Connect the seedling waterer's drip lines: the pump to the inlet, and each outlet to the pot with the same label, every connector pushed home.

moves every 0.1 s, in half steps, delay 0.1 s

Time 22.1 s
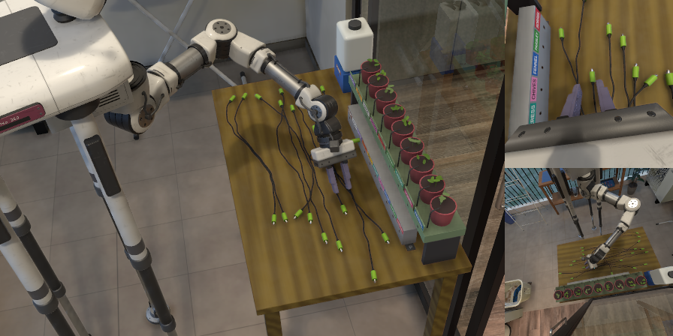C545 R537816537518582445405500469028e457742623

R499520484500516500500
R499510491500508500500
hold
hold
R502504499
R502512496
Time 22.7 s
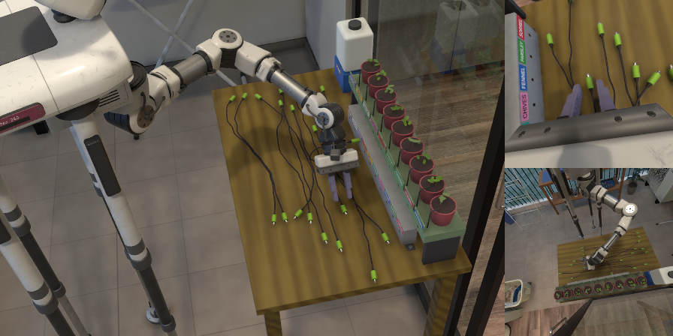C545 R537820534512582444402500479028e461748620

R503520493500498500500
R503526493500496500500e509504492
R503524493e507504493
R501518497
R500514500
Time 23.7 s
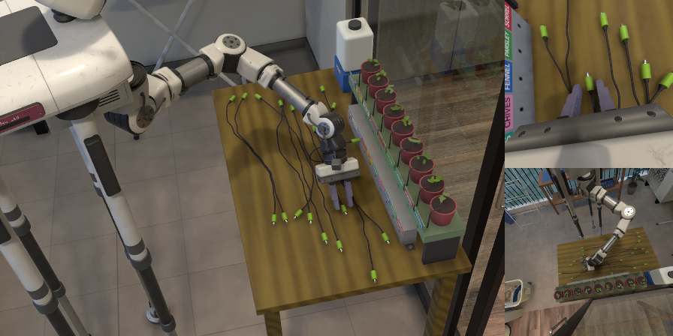C545 R537827532513582444403500477028e462752618

R500500500500500500500
hold
hold
hold
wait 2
R500486500500496500500
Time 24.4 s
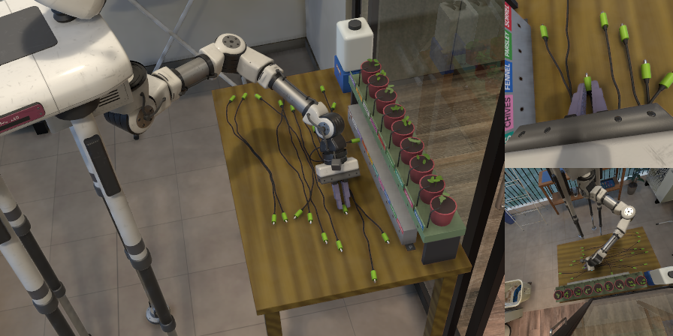C545 R537827533513582445403500477012e462751618

R500470500500492500500
R500454500500482500500
R499444498500474500500e492436513
R500434500500466500500e491416508
R499430503500464500500e487410506
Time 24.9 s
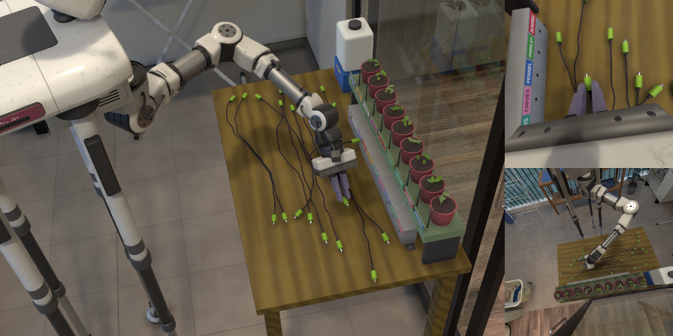C545 R537817532522582447407500462012e461743620

R499430510500462500500e484408501
R499432517500462500500e481406496
R500438529500462500500e471412500
R500448543498462501500e463440510
R500464558498462501500e458480523
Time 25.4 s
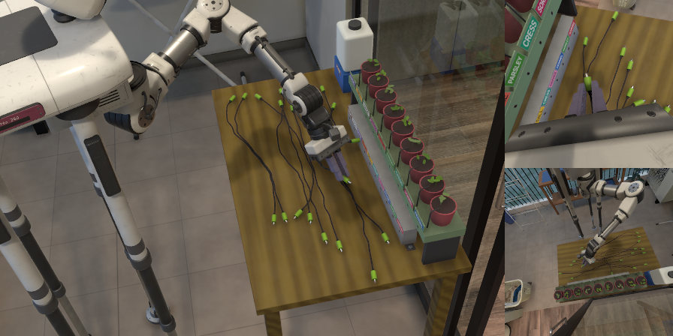C545 R537799537539582458426501433012e456718620

R501480567500462500500e454510535
R500496569500462500500
R500506569500462500500
R503516570500462500500
R505522569500462500500
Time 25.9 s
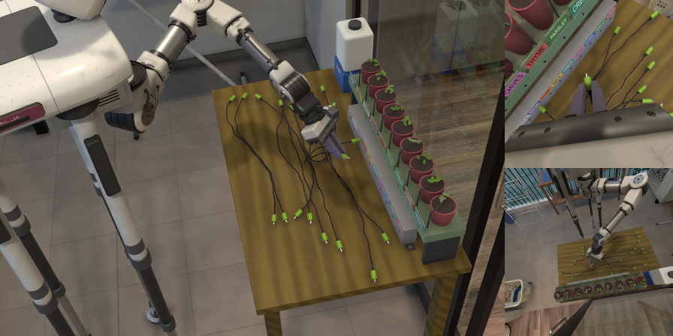C545 R537796555551582473453500412012e445716626

R507530565500462500500
R509536561502462499500e497520507
R515542555502462499500e504534507
R517546548500462500500e512544504
R521552543500462500500e521550498
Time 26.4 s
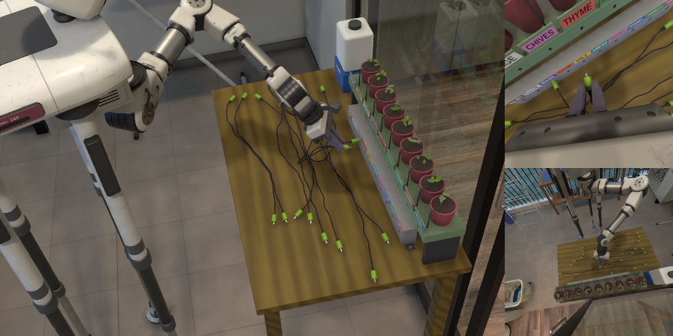C545 R539805571557582492486500401012e442722630

R524554537500462500500
R524552530500466500500
R520546523500472500500
R515538516500482500500
R512528511
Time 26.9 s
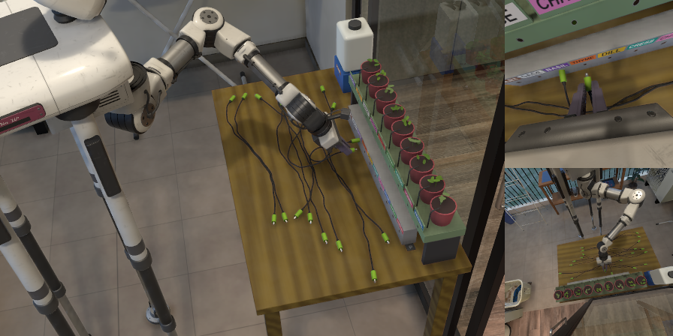C545 R545819579557582509516500401012e448735629

R508516504
hold
R500500500
hold
R500500500
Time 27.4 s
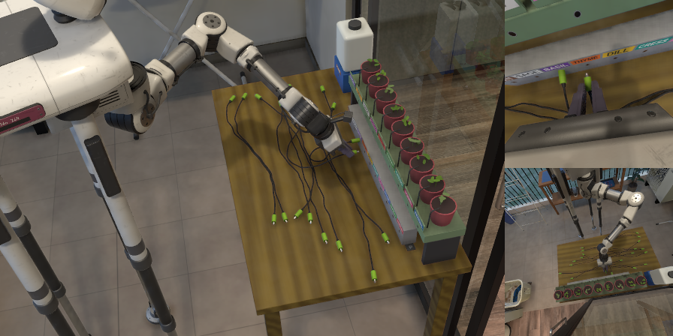C545 R546821581557582510517500401012e449739628

hold
hold
hold
hold
hold
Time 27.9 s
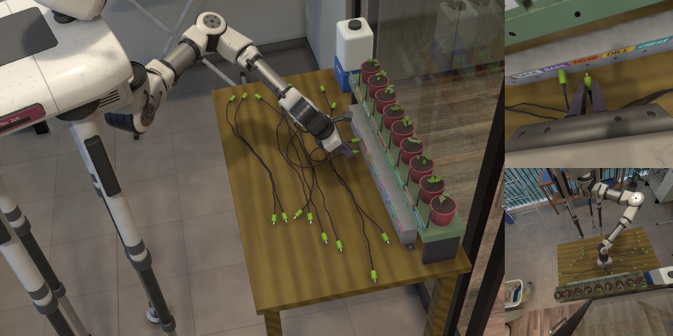C545 R547821581557582510517500401012e449739628

hold
hold
hold
hold
hold
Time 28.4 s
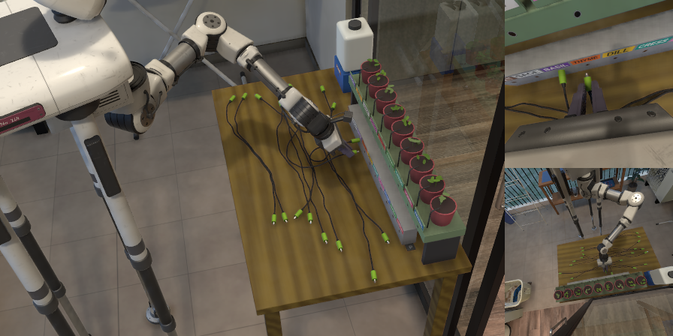C545 R547821581557582510517500401012e449739628

hold
hold
hold
hold
hold
